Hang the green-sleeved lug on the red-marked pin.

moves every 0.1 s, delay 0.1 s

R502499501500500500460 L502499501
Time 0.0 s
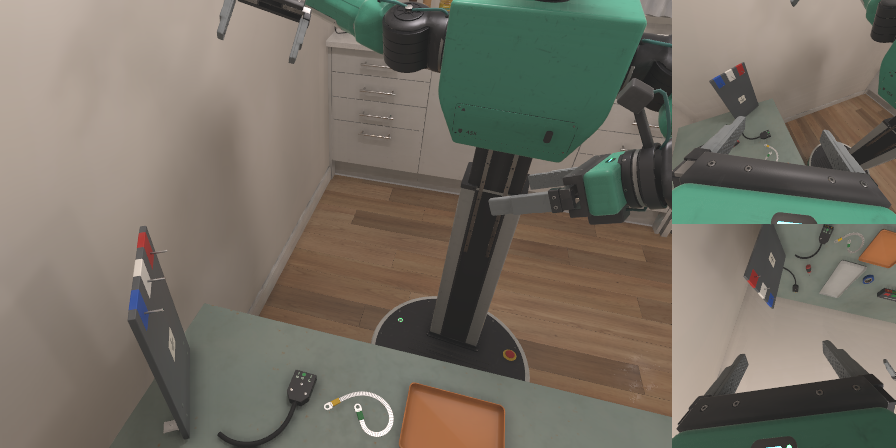C541 R467568438476561425595531495110e468566567 L557589369432552551568519570110e662622358

R503505498502499500460
R505513494504498499460
R508523488507497497481
R510531484509497496500
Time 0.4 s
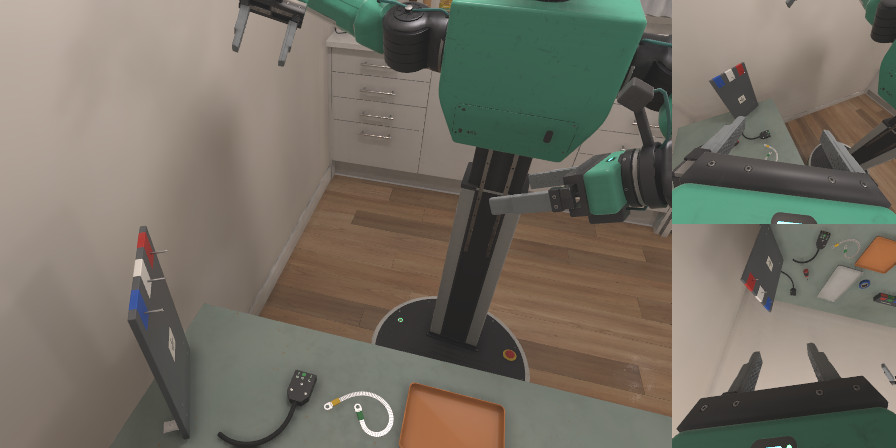C541 R468572437478564427595530498066e466566565 L557588369432552551568519570110e662622358

R512538480510496495500
R513543478511495495500
R515544477511495495500
R515544477510496495500
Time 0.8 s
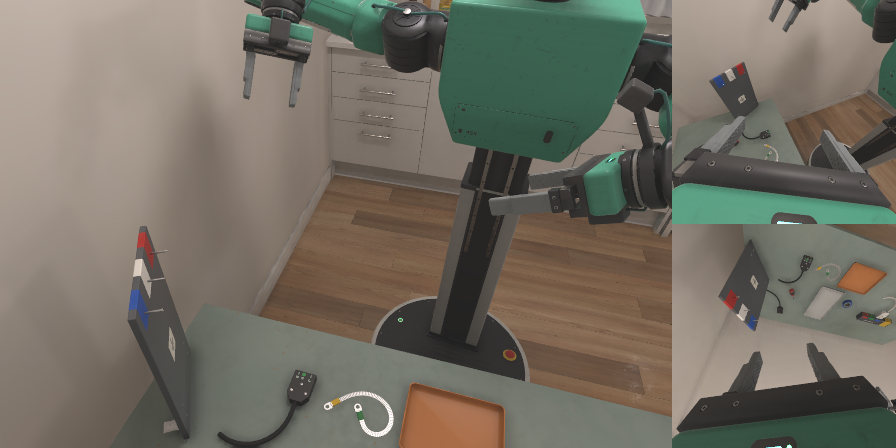C541 R472589427488576437597522508066e456568552 L557589369432552551568519571110e662622358

R515544477508496495500
R515543477506496495500
R516543476505496496500
R516543476503497496500
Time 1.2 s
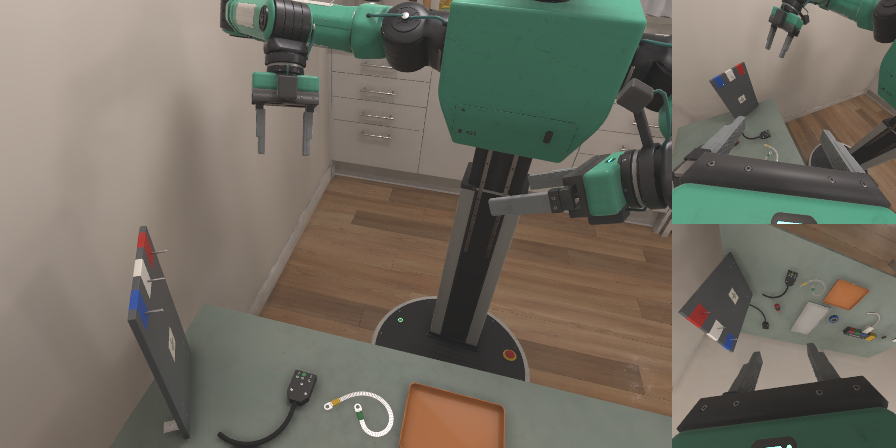C541 R478609417498584445598513516066e445579534 L557589369432552551568519570110e662622358

R516543476502497496500
R516542476501497496500
R516542476499497496500e498528472
R516542477498498497500
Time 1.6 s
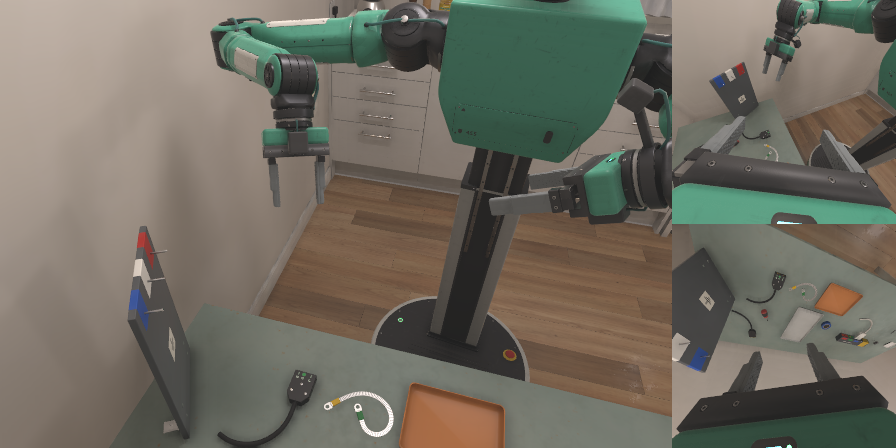C541 R484628406506585448597507522066e442593519 L557589369432552551568519571110e662622358

R515542477497498497500
R516543477496498497500
R516543477495499497500
R516543478495499498500
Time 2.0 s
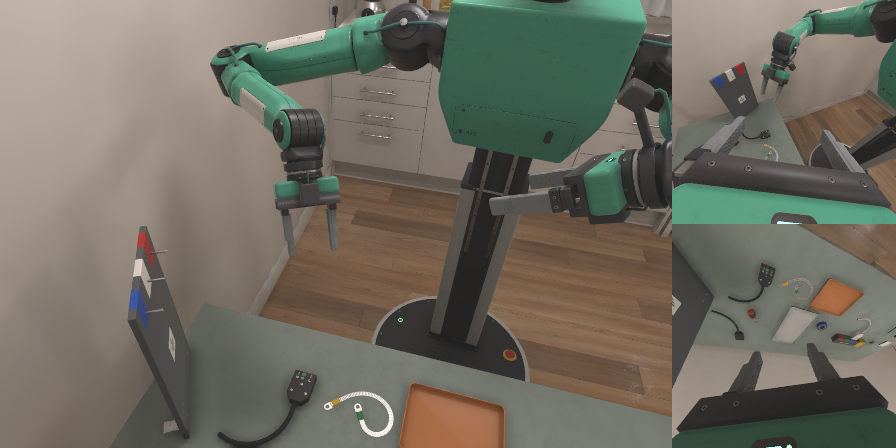C541 R491647396512582444597503524066e442605510 L557588369432552551568519571110e662622358

R515543479495499498500
R515543479495499498500
R515544479495500499500
R515545480495500499500e514532484
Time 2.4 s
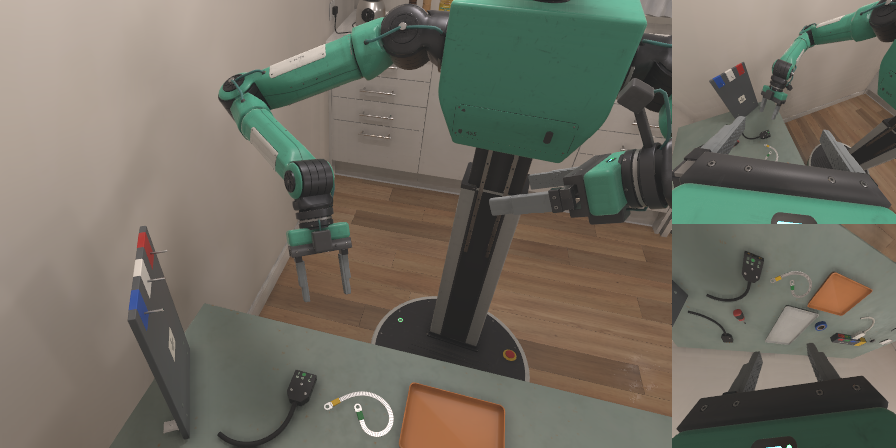C541 R497666386515578439597501526066e446619504 L557589369432552551568519570110e662622358

R515545482496500499500e515530485
R514544482497501499500e517531485
R514545483497501499500e519532486
R514546484497501499500e521531486
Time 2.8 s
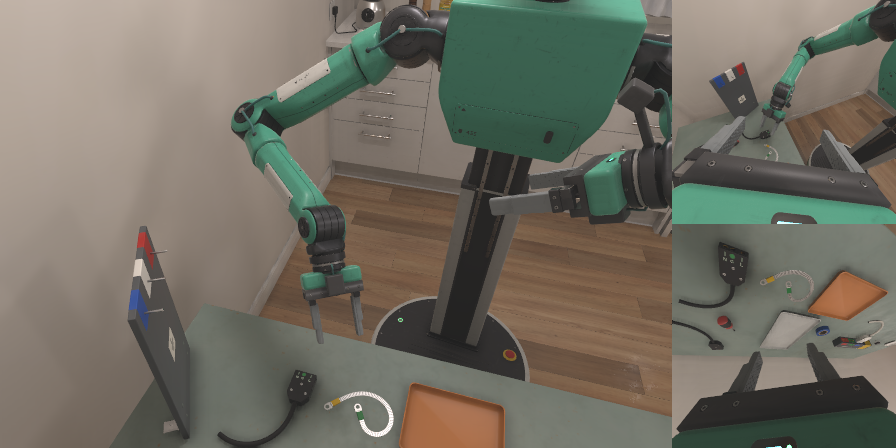C541 R503686378516574435597501525066e453632498 L557589369432552551568519570110e662622358

R513546485
R513547486499501500500
R512544488499502500500
R510538491
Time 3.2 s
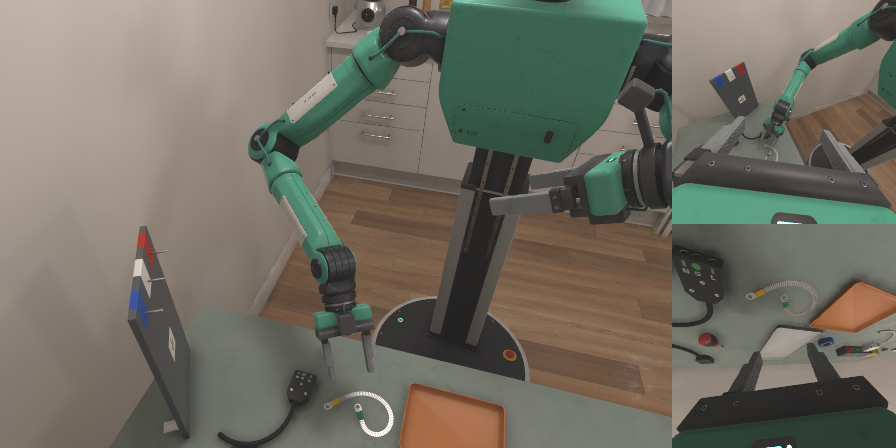C541 R509706372517573433597500525066e462645492 L557589369432552551568519571110e662622358

R507529493499501500500
R505522496
R503512498
R502504499
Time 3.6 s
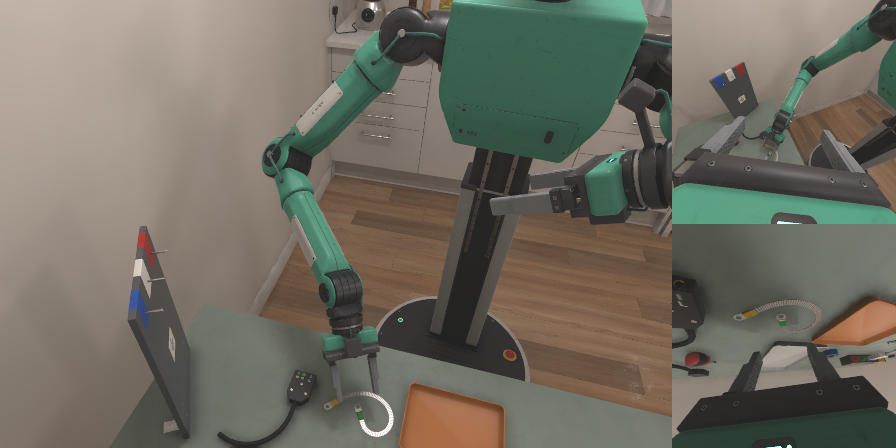C541 R512718369516572432597500524066e469653489 L557589369432552551568519570110e662622358

hold
hold
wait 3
R500498502
hold
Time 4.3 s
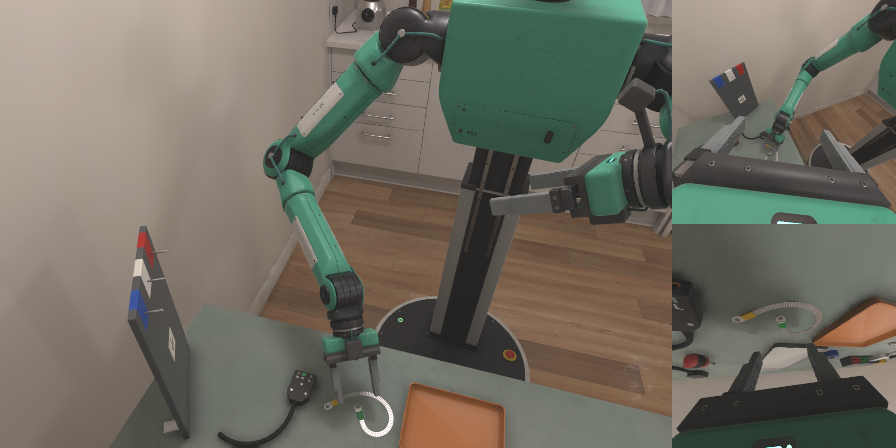C541 R512719368516572432597500523066e470654489 L557589369432552551568519571110e662622358

hold
R501500500500500500484
R503507498e502501492
R504515495500500499460
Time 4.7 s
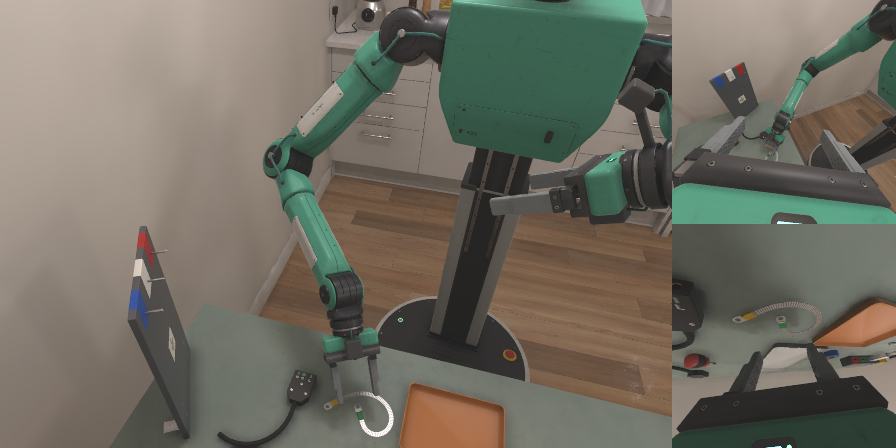C541 R512719368516572432597500523054e470654489 L557588369432552551568519570110e662622358

R504519493500500499473
R504519493
R504516495
R502512497
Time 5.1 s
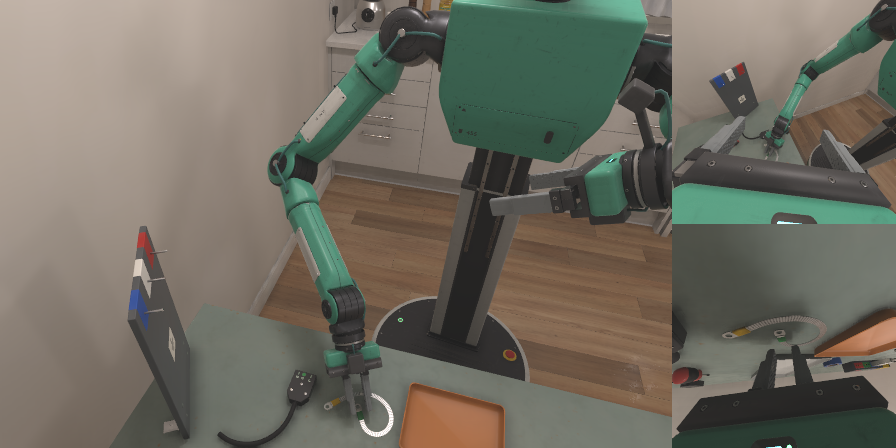C541 R513727365517572433597499524023e473656485 L557589369432552551568519571110e662622358

R501507499
R500504501
R501502501
hold
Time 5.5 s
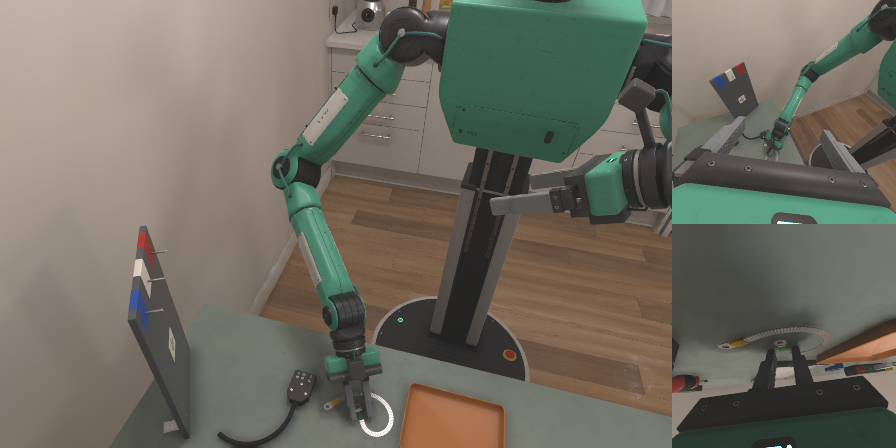C541 R514731365517572433597499524023e475657484 L557588369432552551568519570110e662622358

hold
R501499500500500500477
hold
hold
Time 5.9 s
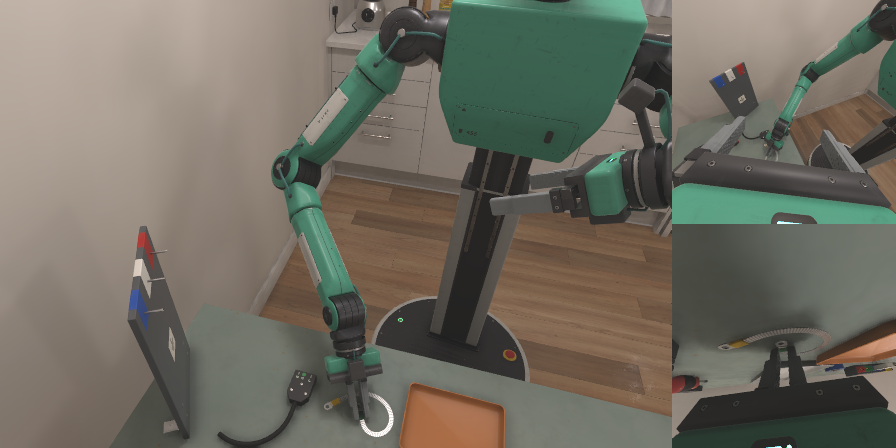C541 R514731365517572433597499523012e476658483 L557589369432552551568519571110e662622358

R500499501
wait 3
R501492501
R501484501500499501500
R501475501502497505500
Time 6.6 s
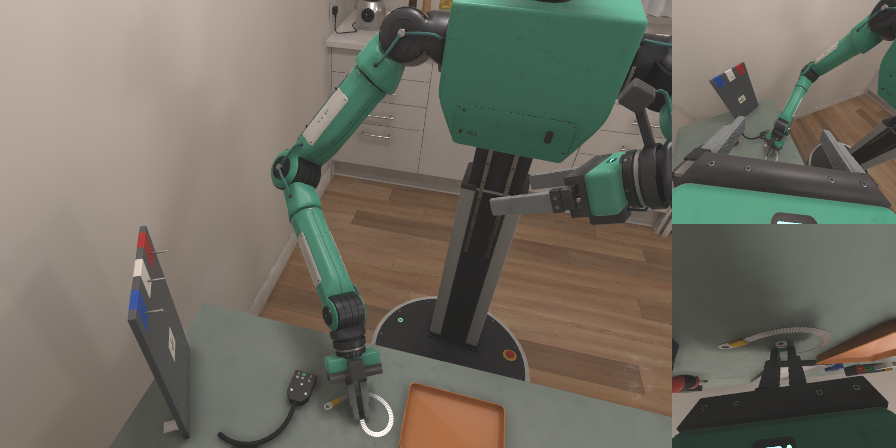C541 R514730365517572433597499524012e475657484 L557589369432552551568519571110e662622358

R500467502504495509500e484484491
R500461503505493512500
R498459504506491514500
R496458505507490516500
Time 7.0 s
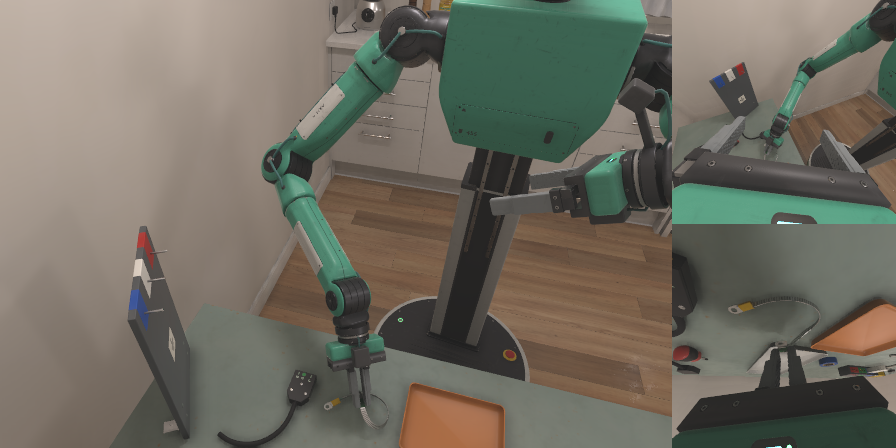C541 R514717365512577437595510530012e469652482 L557589369432552551568519571110e662622358

R493458506507491516500
R491459507507491515500
R487461509507491515500
R483461511507491516500
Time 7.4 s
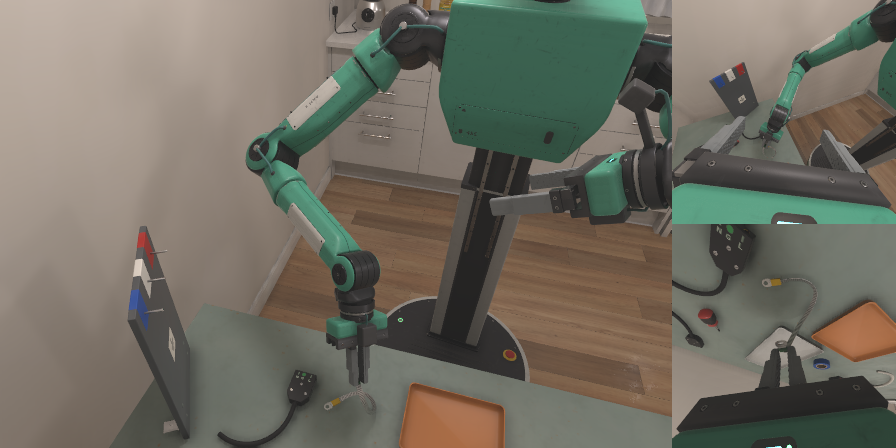C541 R510700367502584446586527544012e462642476 L557589369432552551568519570110e662622358

R479462512508490516500
R475463514508490515500
R471464516507491515500
R468466518507491515500
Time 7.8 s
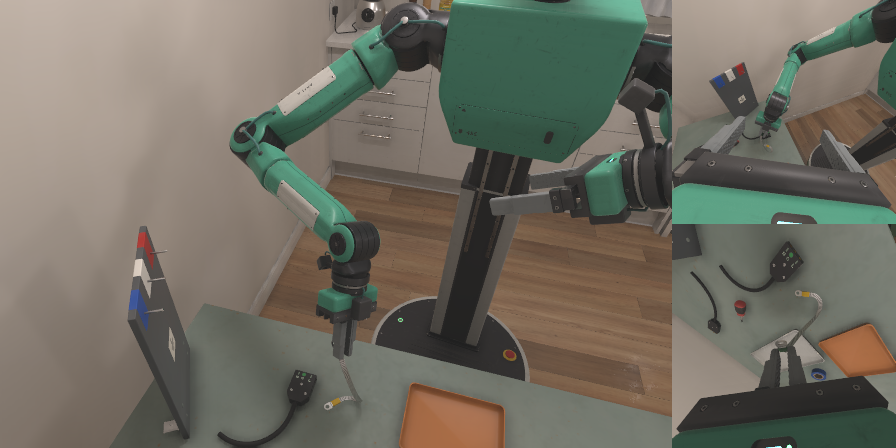C541 R501684372489588454571539559012e455631474 L557589369432552551568519570110e662622358

R465467519508490515500e483468507
R461468520508490515500
R458470522507490515500
R457473523507490514500
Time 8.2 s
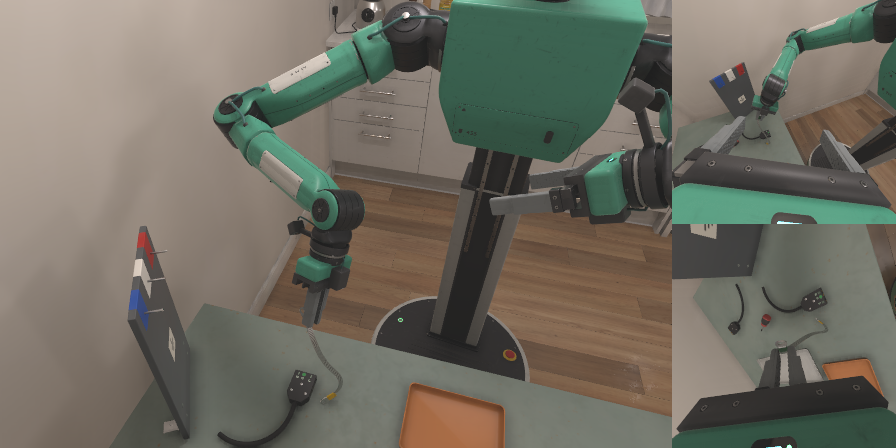C541 R486670380476589461551546572012e448617478 L557588369432552551568519570110e662622358

R456474523507490514500
R456476523508490515500
R457479524508490515500
R461482522507490514500
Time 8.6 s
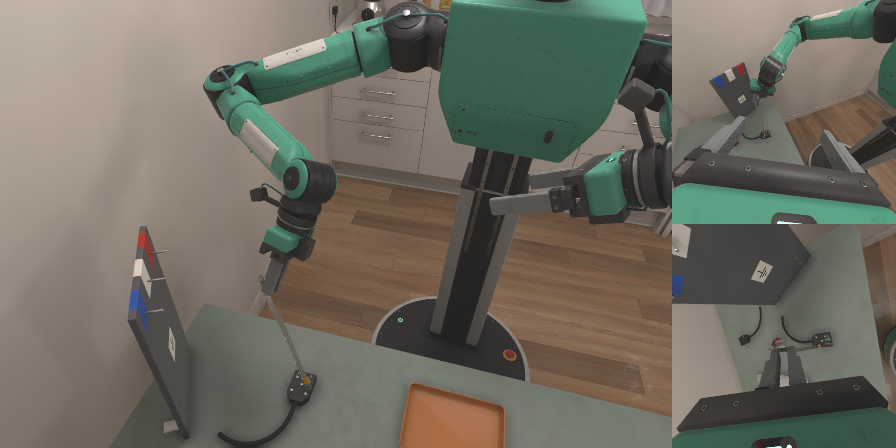C541 R467659390463586466529546584012e442606489 L557588369432552551568519571110e662622358

R465485521507490514500
R469488518507490515500
R473490514507490515500
R476494510507490515500
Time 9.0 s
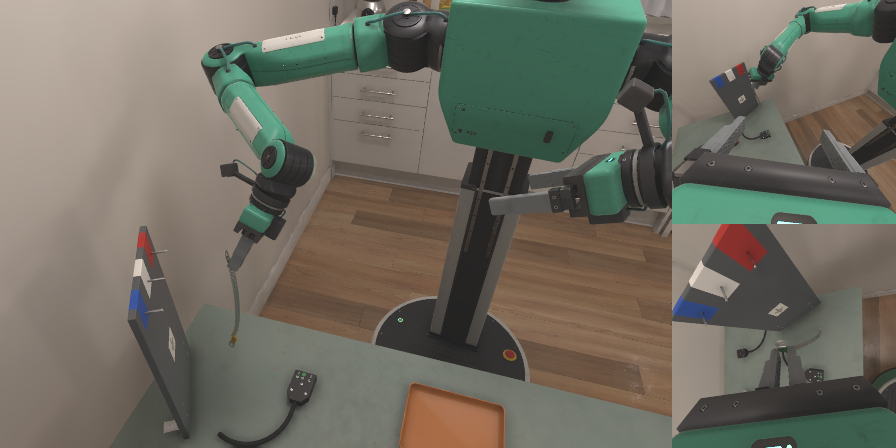C541 R451653398450580468506540591012e440599500 L557588369432552551568519571110e662622358

R476496507507491515500
R477497504507492514500
R478498501506493512500
R482499499504494509500
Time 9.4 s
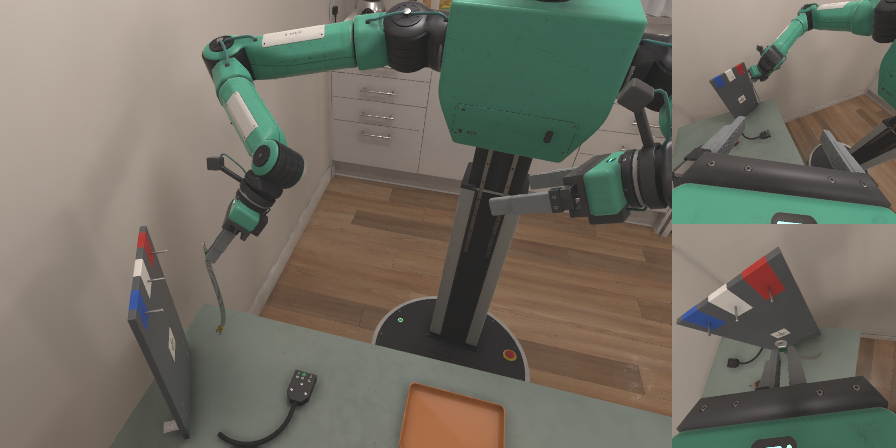C541 R440651401438572468486529594012e440597504 L557589369432552551568519571110e662622358

R486498499503496506500
R492498500
hold
hold
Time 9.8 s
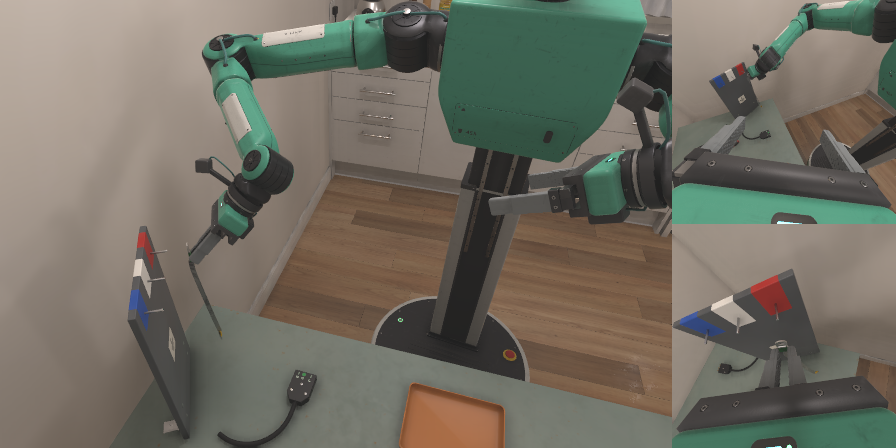C541 R433651401434568468477523595012e440597505 L557589369432552551568519570110e662622358

hold
hold
hold
R503499501
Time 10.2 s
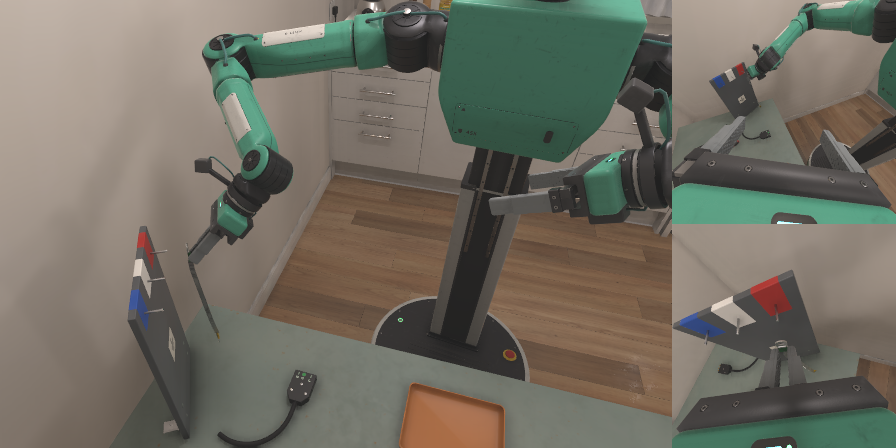C541 R433651401434568468477523595012e440597505 L557589369432552551568519570110e662622358

hold
hold
hold
hold
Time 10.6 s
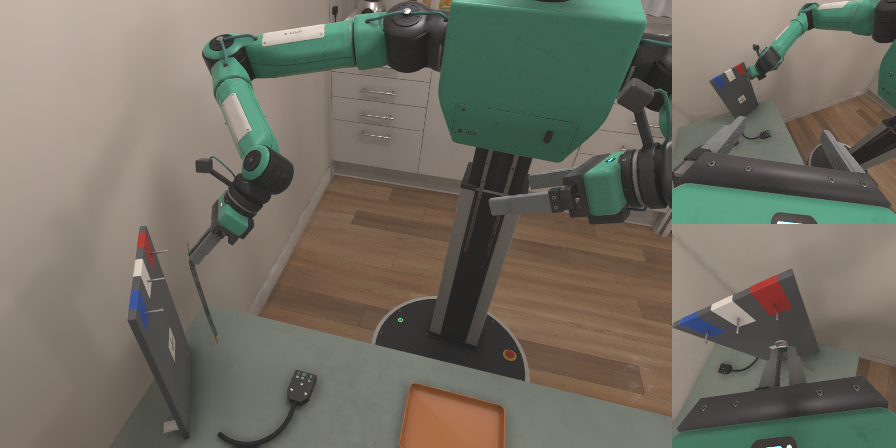C541 R433651401434568468477523595012e440597505 L557589369432552551568519570110e662622358

hold
hold
hold
hold
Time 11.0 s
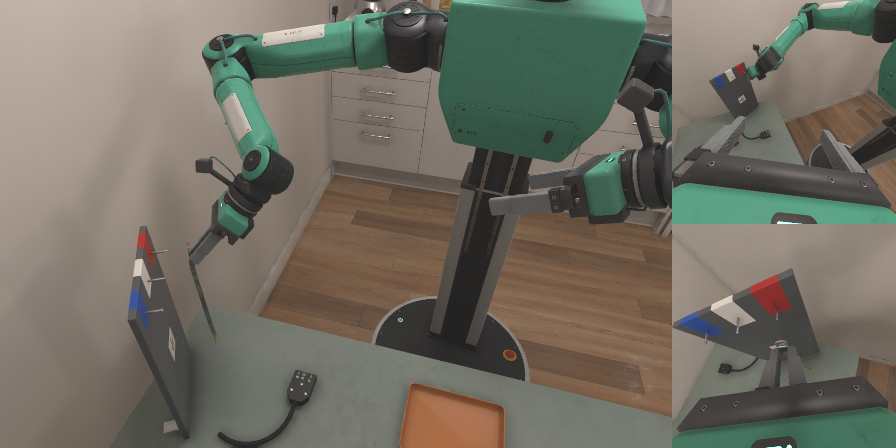C541 R433651401434568468477523595012e440597505 L557589369432552551568519570110e662622358

hold
hold
hold
hold
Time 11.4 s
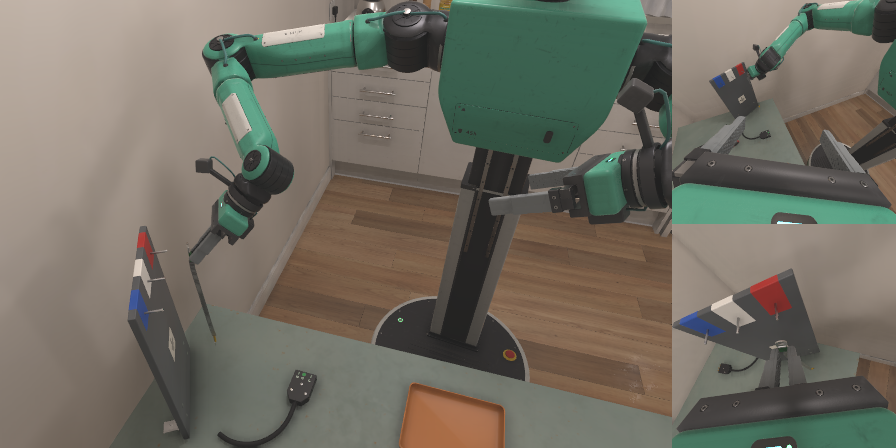C541 R433651401434568468477523595012e440597505 L557589369432552551568519570110e662622358

hold
hold
hold
R497499499
R492499497
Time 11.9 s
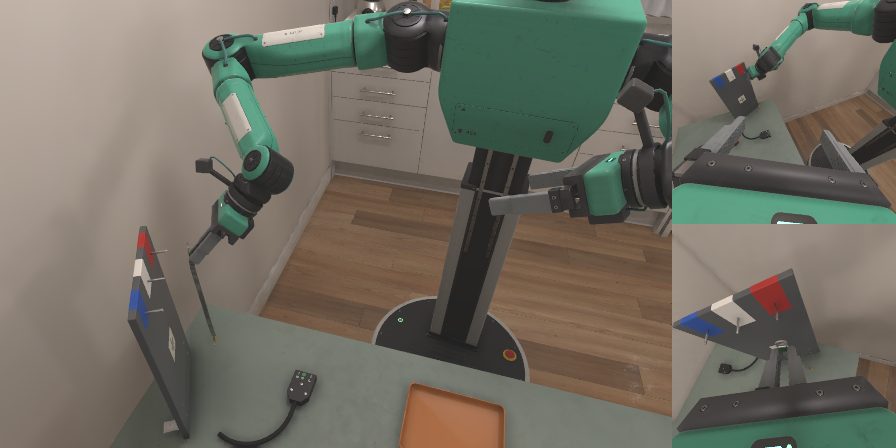C541 R433651401434568468477523595012e440597505 L557589369432552551568519570110e662622358

R489499496
R488500496
R489499497
R492498498
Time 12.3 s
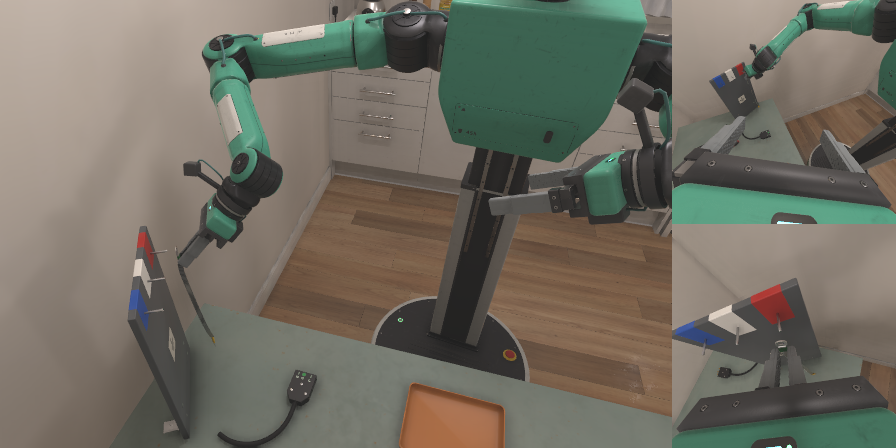C541 R428652399434568468478523595012e440597505 L557589369432552551568519571110e662622358

hold
R500499501
hold
hold
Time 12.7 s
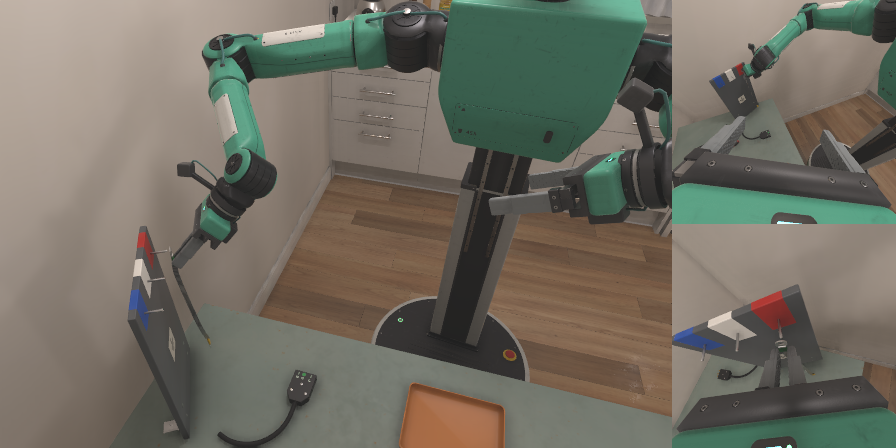C541 R426652398434568468477523595012e440597505 L557588369432552551568519570110e662622358

hold
hold
hold
R500498500
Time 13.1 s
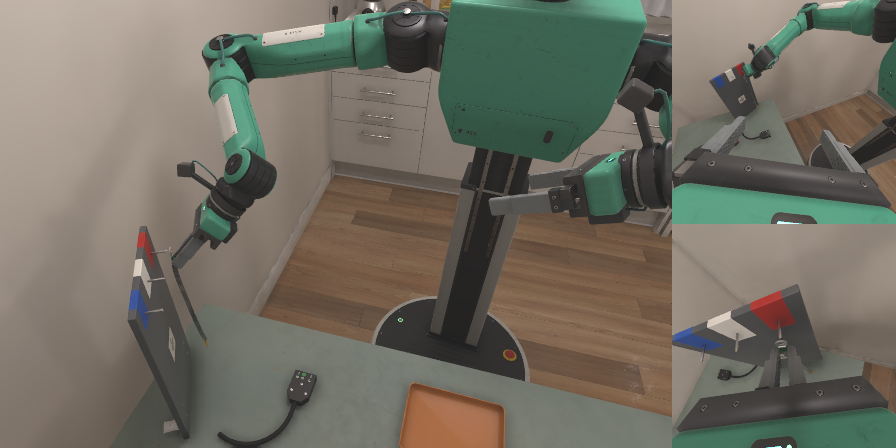C541 R426652398434568468477523595012e440597505 L557589369432552551568519571110e662622358

R499498500
R497498500
R495498500
R492498499
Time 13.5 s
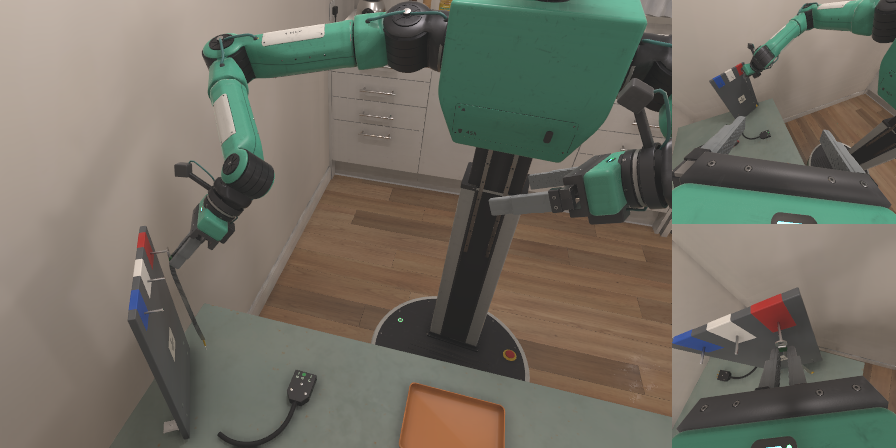C541 R424652398434568468477523595012e440597505 L557589369432552551568519571110e662622358

R491498498
R491499498
R492500498
hold
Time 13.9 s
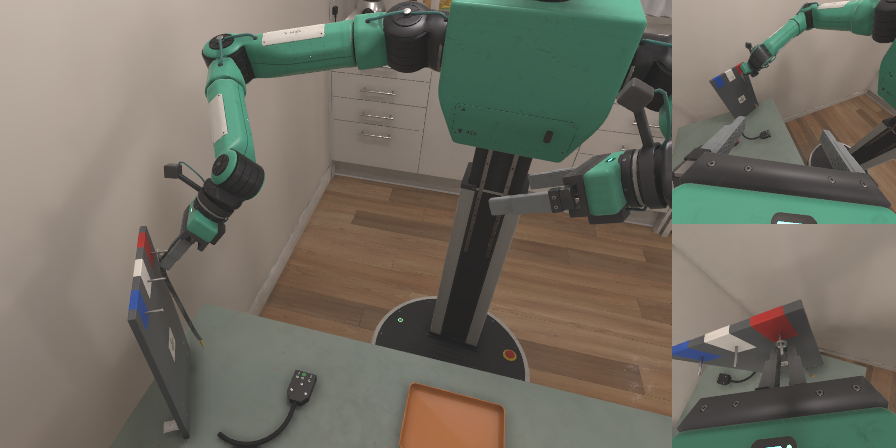C541 R420652397434568468478523595012e440596505 L557589369432552551568519570110e662622358

hold
hold
hold
hold
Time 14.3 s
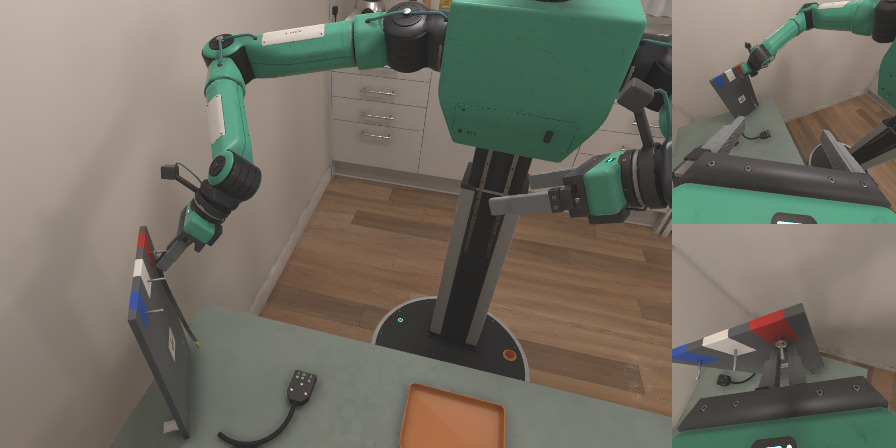C541 R419652397434568468477523595012e440597505 L557588369432552551568519570110e662622358

R501498500500500500539
hold
hold
hold
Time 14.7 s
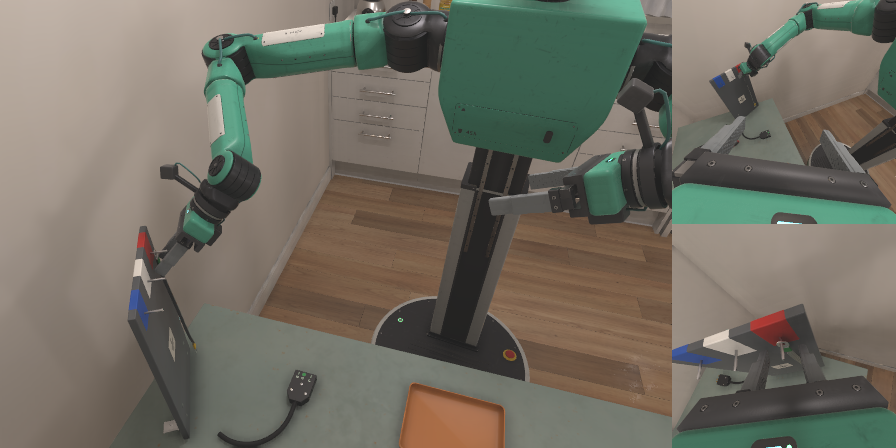C541 R419652397434568468477523595051e440597505 L557589369432552551568519571110e662622358

R504499502
R510499503
R519499505
R532499508
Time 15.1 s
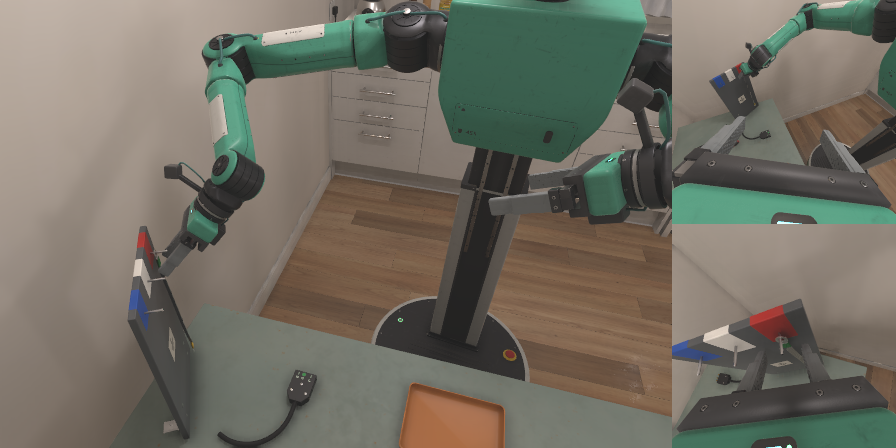C541 R422652398434568468477523595051e440597505 L557589369432552551568519570110e662622358

R543499511e500501495
R547499512
R543499511
R532500509
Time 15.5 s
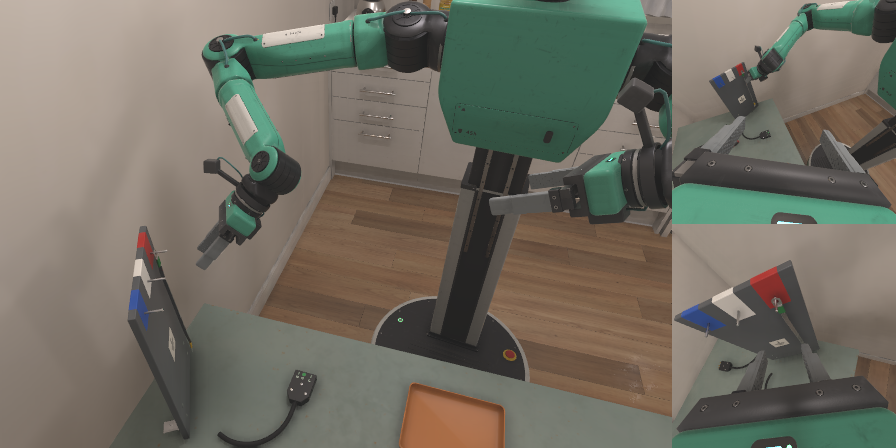C541 R439652402434568467477524595051e440597504 L557588369432552551568519570110e662622358

R520499505
R510499503
hold
hold
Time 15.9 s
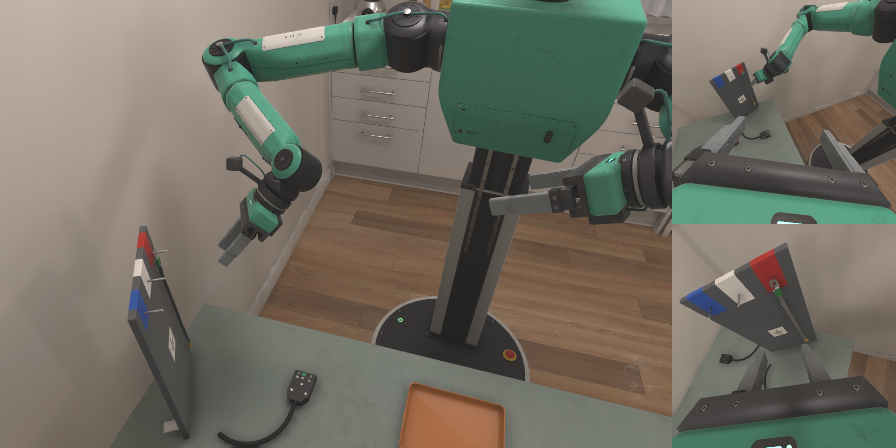C541 R446652404434568467477523595051e440598503 L557589369432552551568519570110e662622358

hold
hold
hold
hold
hold
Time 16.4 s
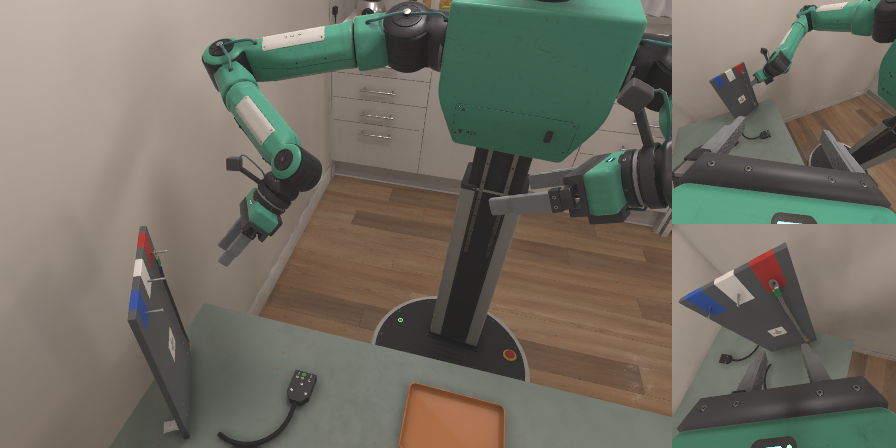C541 R446652404434568468477523595051e440598503 L557588369432552551568519570110e662622358

hold
hold
hold
hold
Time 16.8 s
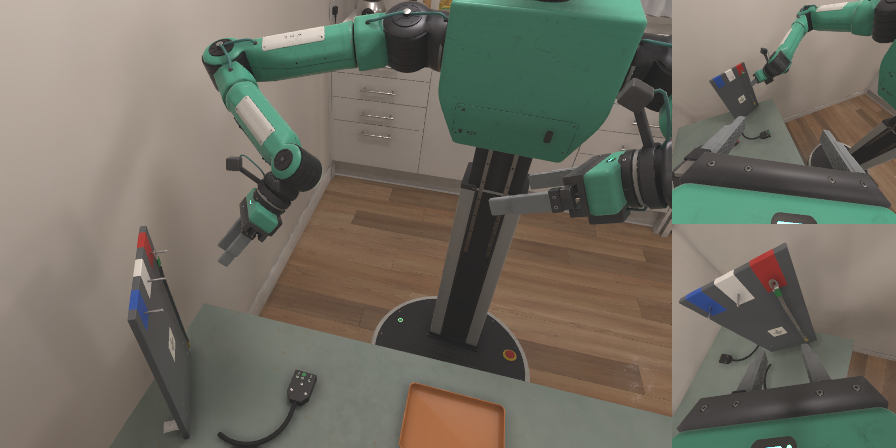C541 R446652404434568468477523595051e440598503 L557589369432552551568519570110e662622358

hold
hold
hold
hold
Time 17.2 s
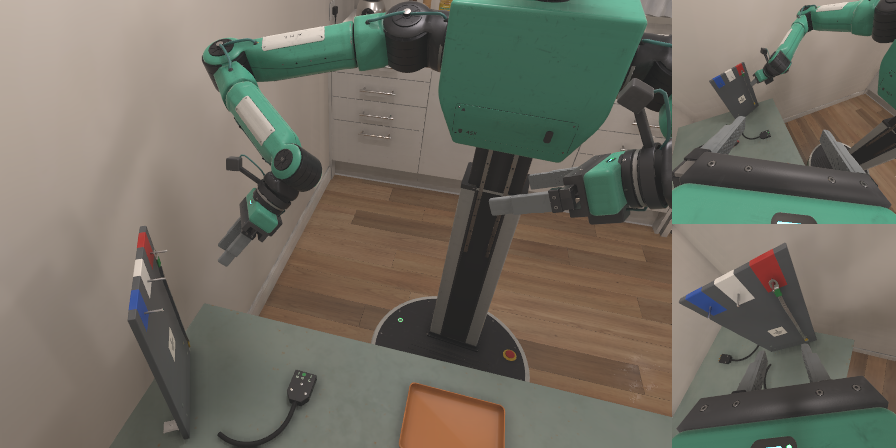C541 R446652404434568468477523595051e440598503 L557589369432552551568519570110e662622358

done
